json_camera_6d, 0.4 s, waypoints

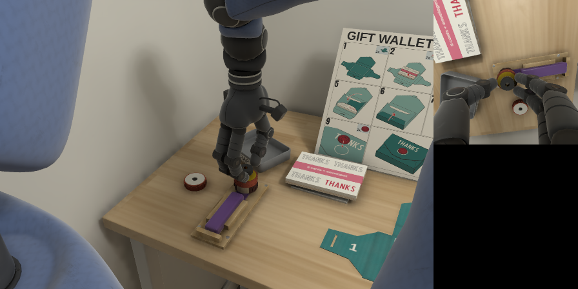R 61 41 832, 5 85 53, -68 42 -60, 33, tips 0 -28 176, 15 27 178, -15 27 178. Camera 553, -6 -84 -53
{"arm": {"position": [0.061, 0.041, 0.832], "rotation": [0.731, 0.329, -0.598, -0.680, 0.421, -0.600], "gripper": 0.033, "thumb": [0.000, -0.028, 0.176], "index": [0.015, 0.027, 0.178], "middle": [-0.015, 0.027, 0.178]}}

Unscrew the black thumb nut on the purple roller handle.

{"arm": {"position": [0.062, 0.042, 0.831], "rotation": [0.023, 0.528, -0.849, -0.998, 0.060, 0.010], "gripper": 0.033, "thumb": [0.000, -0.028, 0.176], "index": [0.015, 0.027, 0.178], "middle": [-0.015, 0.027, 0.178]}}
